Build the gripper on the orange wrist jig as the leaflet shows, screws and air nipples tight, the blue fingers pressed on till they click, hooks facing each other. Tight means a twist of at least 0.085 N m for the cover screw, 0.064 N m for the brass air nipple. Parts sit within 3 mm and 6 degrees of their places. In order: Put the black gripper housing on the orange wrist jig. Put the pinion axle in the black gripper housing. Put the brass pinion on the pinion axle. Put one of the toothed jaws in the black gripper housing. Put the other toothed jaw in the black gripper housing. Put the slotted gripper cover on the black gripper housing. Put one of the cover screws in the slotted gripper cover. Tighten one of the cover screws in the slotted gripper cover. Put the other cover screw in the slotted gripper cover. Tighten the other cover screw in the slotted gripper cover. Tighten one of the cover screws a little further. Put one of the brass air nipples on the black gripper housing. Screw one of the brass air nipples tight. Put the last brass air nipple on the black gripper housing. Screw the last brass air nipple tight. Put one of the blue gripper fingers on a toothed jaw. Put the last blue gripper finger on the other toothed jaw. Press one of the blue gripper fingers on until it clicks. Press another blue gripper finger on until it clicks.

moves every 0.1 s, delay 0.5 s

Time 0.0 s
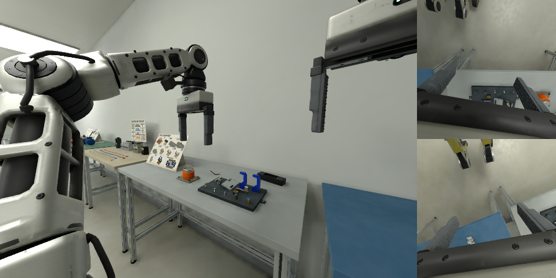C506 R548502286500600500434500575110e553482223 L490512347500600500434500575110e438486305 E549506

hold
R500498500 L500498500
R500494500e500494500 L500494500e500494500
R500489500e501487499 L500488500e500487500
R500483500e501481499 L500483500e499482500
R500478500e499480502 L500478500e501479500
R500473500e489478502 L500473500e503477500
R500475500e492478501 L500475500e502478500
R499476500e495478500 L500477500e501478500
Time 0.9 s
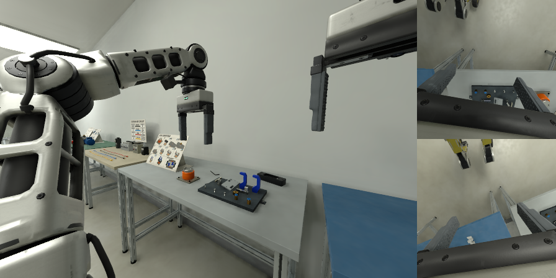C506 R548502286500600500434500575110e553482223 L490512347500600500434500575110e439486305 E549506

R500479500e500478500 L500479500e499478500
R500478500e500478500 L500479500e500478500
R501479500e501478500 L500479500e500479500
R501478500e500479500 L500478500e500479500
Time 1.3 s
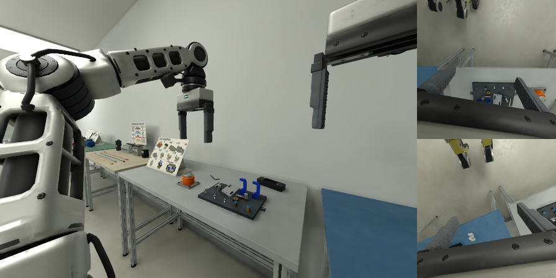C506 R548501286500600500434500575110e550483224 L490511347500600500434500575110e440487305 E549506

R500479500e500479500 L500478500e500479500
R500479500e500479500 L500479500e500479500
R500479500e501479500 L500480500e500479500
R500478500e500479500 L500479500e500478500
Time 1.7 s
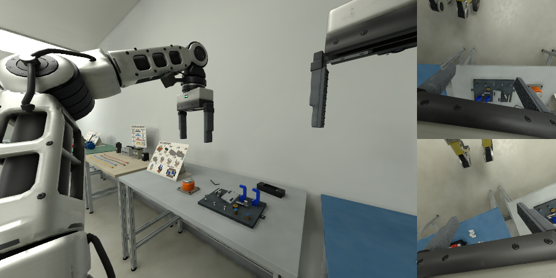C506 R548501286500600500434500575110e550482223 L490511347500600500434500575110e439486305 E549506

R500479500e501479500 L500479500e500478500
R500479500e501479500 L500479500e500479500
R500479500e500479500 L500478500e500479500
R500480500e504480500 L500480500e499479500
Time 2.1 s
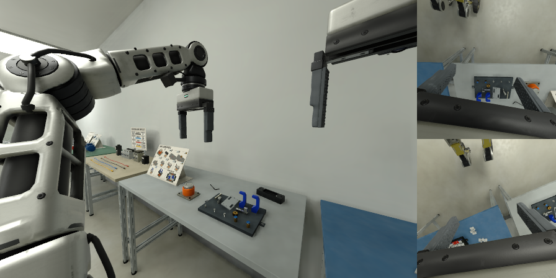C506 R548501286500600500434500575110e550483223 L490511347500600500434500575110e439487305 E549506

R500484500e510480498 L500485500e497481501
R500491500e508485498 L500491500e497487501
hold
hold
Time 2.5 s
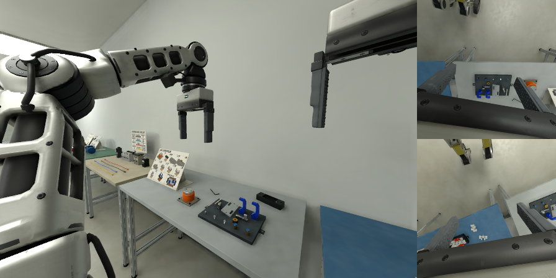C506 R548501286500600500434500575110e550482223 L490511347500600500434500575110e439486305 E549506

hold
R500499500
hold
E496502
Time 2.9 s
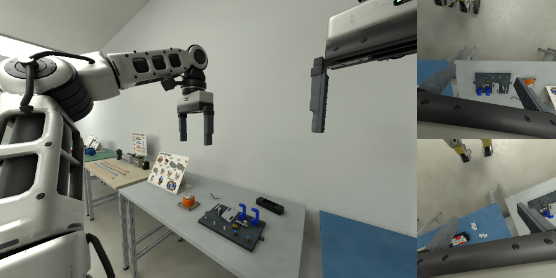C506 R548503286500600500434500575110e553482223 L490513347500600500434500575110e438487305 E549506

E478512
E447530
E412549
E384565
E369574
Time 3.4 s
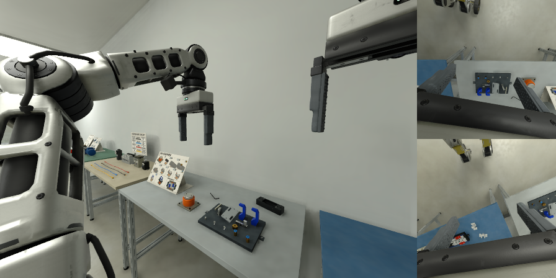C506 R547502286500600500434500575110e553482223 L489512347500600500434500575110e438486305 E549506

E369574
E385565
E416547
hold
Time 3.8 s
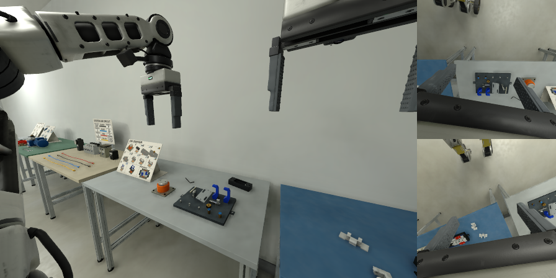C516 R528498297500600500414500552110e551478238 L454508338500600500415500552110e418482283 E532516

hold
hold
hold
hold
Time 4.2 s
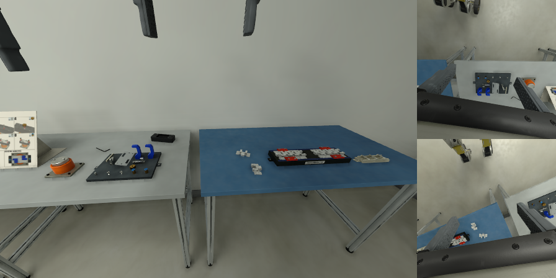C532 R490491302500600500400500503110e539471262 L405501302500600500400500504110e401476236 E503532

hold
hold
B500500502
B500500508
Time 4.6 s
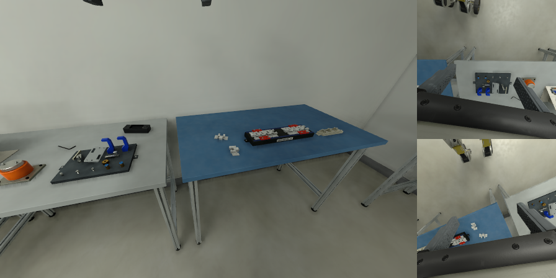C535 R484490301500600500400500496110e536470265 L400500295500600500400500496110e400475229 E499534

B500500518
B501500529
R499500500 L499500499 B501500540
B501500550
R499500500 L499500499 B501500558
B502500565
B502500571
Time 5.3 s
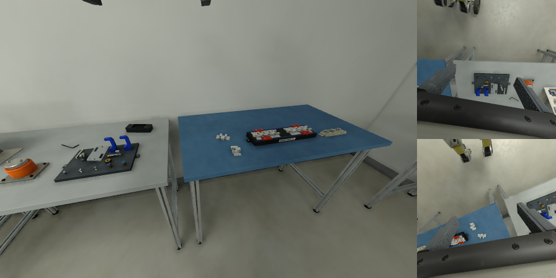C535 R484490301500600500400500496110e536470266 L400500295500600500400500496110e400475227 E498534

B502500576
R499500499 B502500579
L499500499 B502500580
B502500580
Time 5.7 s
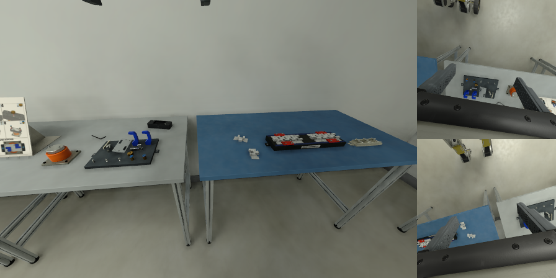C535 R484490301500600500400500496110e535471267 L400500294500600500400500496110e400475226 E499534

B502500579
B502500576
B502501572
B501501566
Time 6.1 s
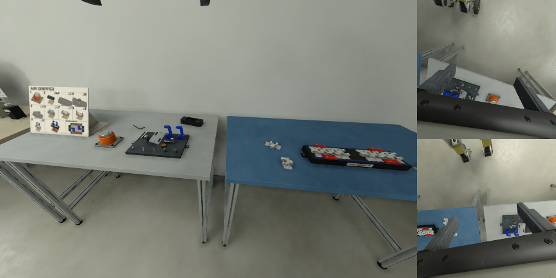C535 R484491301500600500400500496110e534471267 L400500294500600500400500496110e400475225 E499534

B501500558
R501500500 L501499500 B501500549
L502499501 B501500540
B501500530
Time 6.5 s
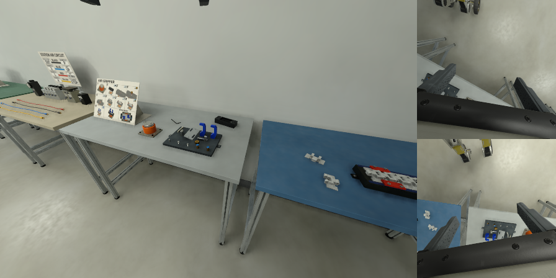C535 R484490301500600500400500496110e535471266 L400501294500600500400500496110e400475226 E499534

B501500520
R501500500 L501500500 B501500509
L501500501 B504500504
L501500501 B511500506
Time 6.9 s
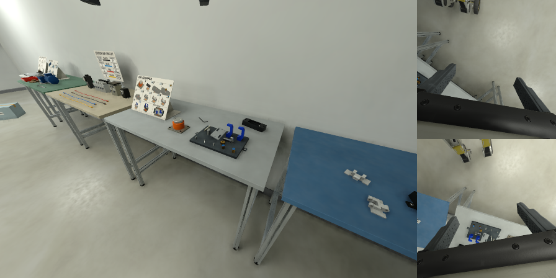C535 R484490301500600500400500496110e535471266 L400500294500600500400500496110e400475227 E499534

B521500513
B532500519
B541501525
B548501529
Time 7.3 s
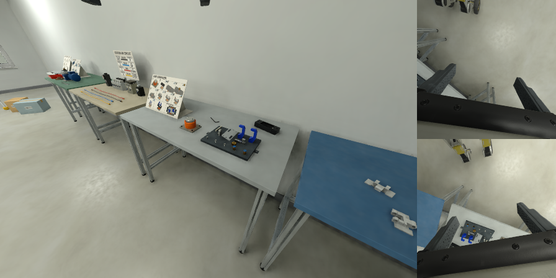C535 R484490301500600500400500496110e536471266 L400500295500600500400500496110e400475229 E499534

B554502533
L499500500 B560502536
B564502539
B568503541
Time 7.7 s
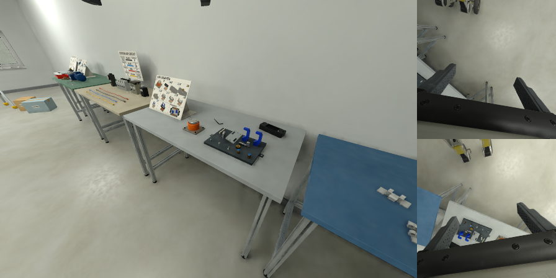C534 R484490301500600500400500496110e536470269 L400500295500600500400500496110e400475230 E499534

B570503543
B570503543
B569503542
L500500499 B568503541
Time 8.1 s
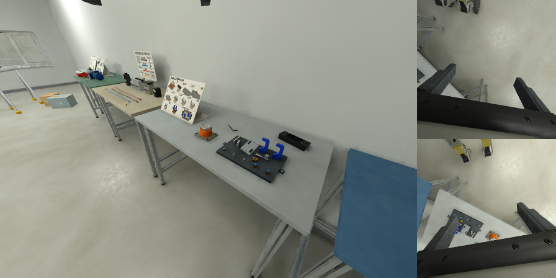C535 R484490301500600500400500496110e535470270 L400500295500600500400500496110e400475231 E499534

B565502539
R499500500 B560502537
B554502533
B547501529
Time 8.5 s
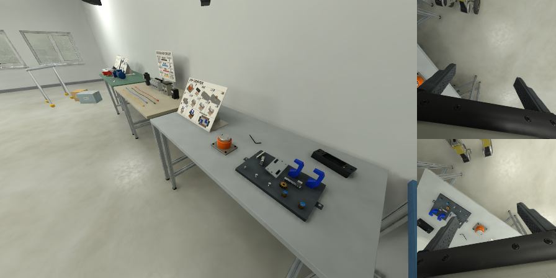C535 R484491301500600500400500496110e535470270 L400500295500600500400500496110e400475230 E499534

B539501524
B531500519
B522500513
R501499499 L501500499 B513500508
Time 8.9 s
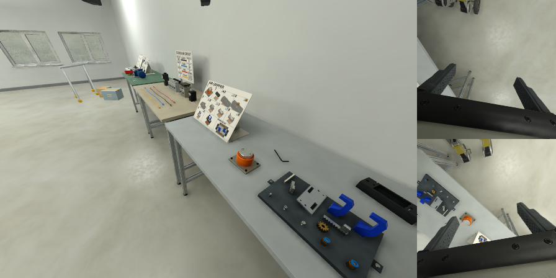C535 R484491301500600500400500496110e535471268 L400500294500600500400500496110e400475230 E499534

hold
hold
L500499499
hold
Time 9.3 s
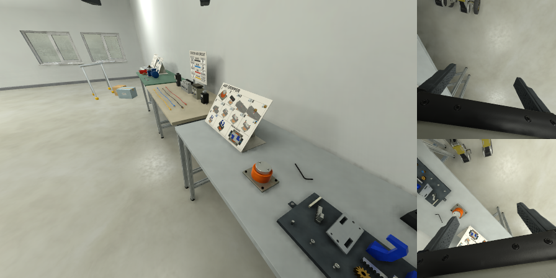C535 R484491301500600500400500496110e536471266 L400501294500600500400500496110e400475229 E499534

hold
hold
hold
hold
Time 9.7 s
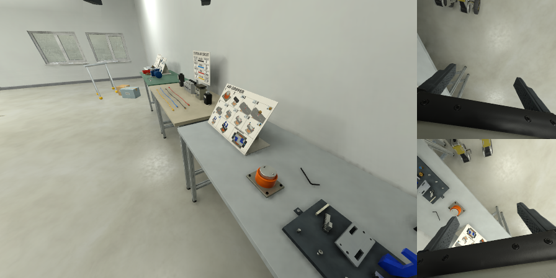C535 R484490301500600500400500496110e536471266 L400501295500600500400500496110e400475229 E499534

hold
hold
hold
hold
hold
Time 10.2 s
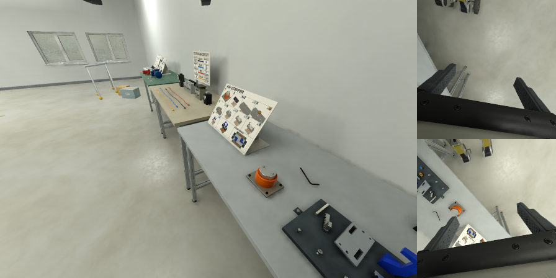C535 R484490301500600500400500496110e536471266 L400500295500600500400500496110e400475229 E499534

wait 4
R509508510500500500472e512501509
R519517521500499500500e525504519
R529524530e534507524
R533527533500498500500e535508521
R535528532e534508517
R537528531500498500500e533508514
R539528530e533509512
R540528529500499500500e532511511
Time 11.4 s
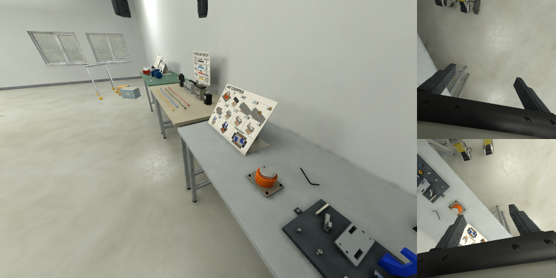C535 R491497309500600500400500495082e545472272 L400500295500600500400500496110e400475229 E499534

R542527526500498500500e532512509
R543527524e531513507
R544527522500499500500e531513505
R545527521500499500500e531514504
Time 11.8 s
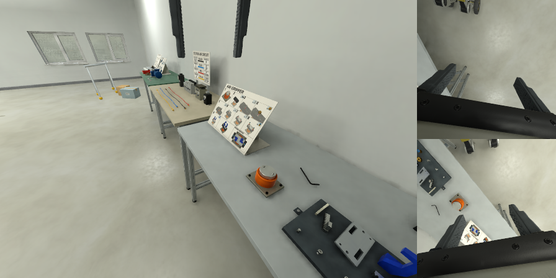C535 R507509323500600500400500493082e560476279 L400500295500600500400500496110e400475229 E499534

R546527518500498499500e531514502
R547527516e530515500
R547527513501499500500e530516498
R548527512501499500500e530516496
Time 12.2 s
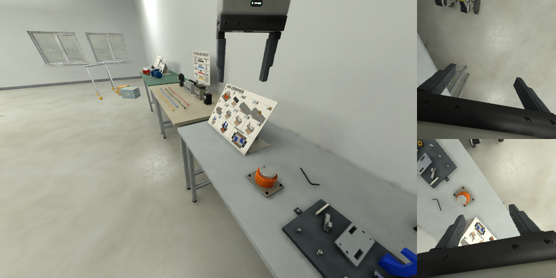C535 R522519332500600500400500491082e573481282 L400500295500600500400500496110e400475229 E499534

R549526509500498500500e529516495
R549526507e527516493
R550526504500499500500e527517491
R550526502500498499500e528521491
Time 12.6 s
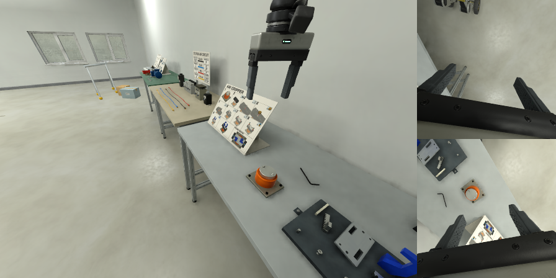C535 R542531340500600500401500489082e586488283 L400501295500600500400500496110e400475229 E499534

R550526500e529525491
R550526498500499500500e527523488
R550526495500499500500
R549526493500499500500e524524485
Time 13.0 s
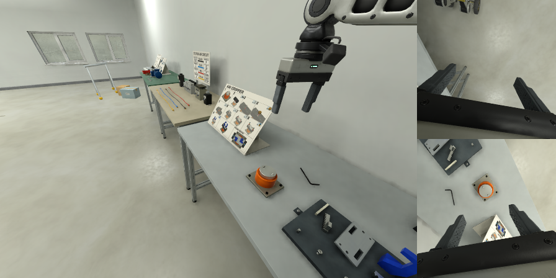C535 R563542344500600500401500487082e598495280 L400500295500600500400500496110e400475229 E499534

R549525491500499500500
R550525489500499500500
R549525486500498499500
R548525484
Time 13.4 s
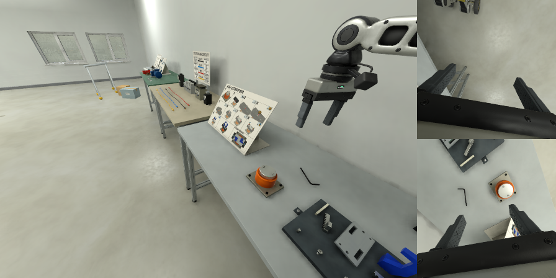C535 R584553344500600500401500484082e610505275 L400500295500600500400500496110e400475229 E499534

R547525482500499500500
R546525480500499500500
R545525477
R545524476500499499500
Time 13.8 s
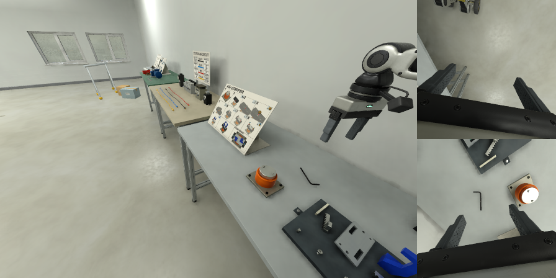C535 R606564340499600500402499482082e619514268 L400500295500600500400500496110e400475229 E499534

R544524474500498500500
R542524472
R541524470500499500500
R540524468500499499500
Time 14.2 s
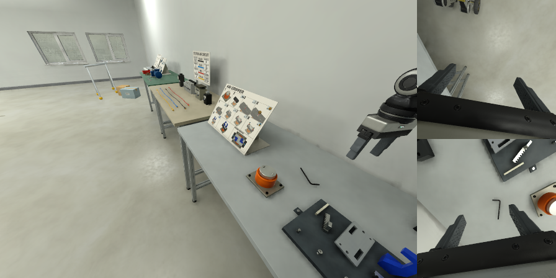C535 R626575332500600500402500480082e625522259 L400500295500600500400500496110e400475229 E499534

R538524466500499499500
R537524465500499500500
R535524463500499500500
R534523462500499499500
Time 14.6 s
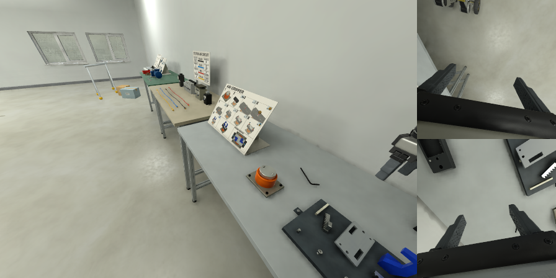C535 R644586321499600500402499478082e629529249 L400500295500600500400500496110e400475229 E499534

R532523460500498499500
R530522461
R524519466500499500500
R517514474
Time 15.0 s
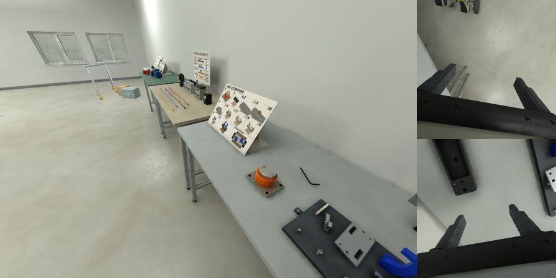C535 R661596306499600500403499477082e631535240 L400500295500600500400500496110e400475229 E499534

R509508486
R503503495
hold
hold
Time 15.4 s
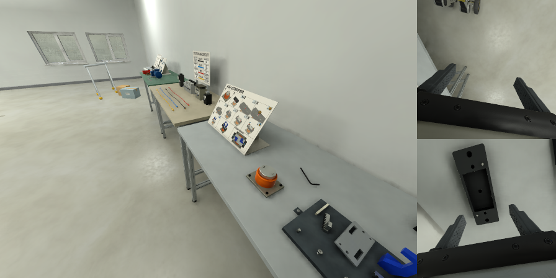C535 R674606290500600500403500475082e631538233 L400500295500600500400500496110e400475229 E499534

R497500497500503500500
R495500494500505500500
R496500495500504500500
hold
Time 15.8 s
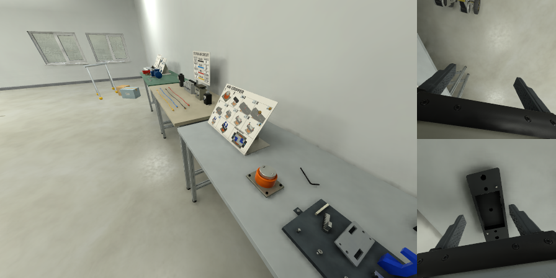C535 R678608284500600500403500474082e631539231 L400500295500600500400500496110e400475229 E499534

R500500500
hold
R500501501
R498505506500498500500
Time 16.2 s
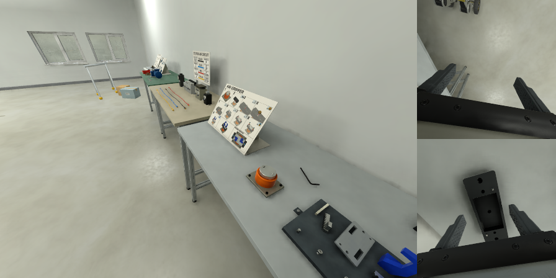C535 R676608283500600500402500479082e631540229 L400500295500600500400500496110e400475229 E499534

R496510510500496500500
R497514509
R499517503
R500517500
R500515499
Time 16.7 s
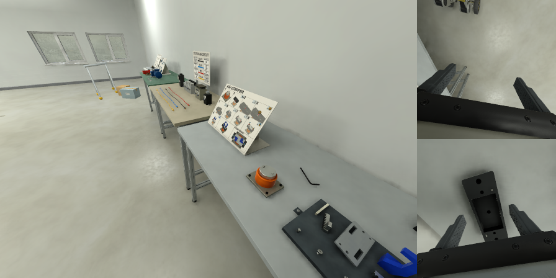C535 R676609284500600500402500478082e631539230 L400500295500600500400500496110e400475229 E499534

R500508501
hold
hold
R500500500
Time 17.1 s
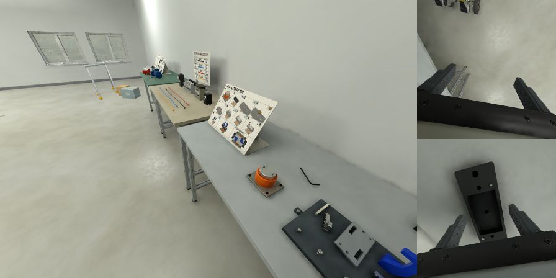C535 R675616286500600500403500476082e631538234 L400500295500600500400500496110e400475229 E499534

R500500500500500500460
R500500500500500500460
R500500500500500500460
R500500500500500500460
R500497500500500500490
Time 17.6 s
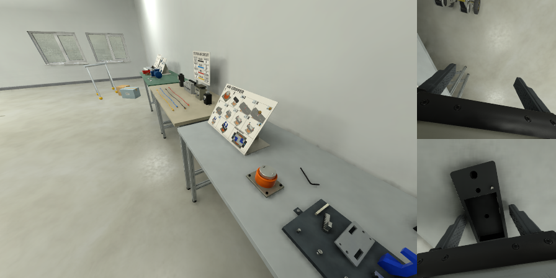C535 R675618286500600500403500476082e631538235 L400500295500600500400500496110e400475229 E499534

R499484500500499500490
R497467501500499500490
R491452503500497500500
R484445504501496500500
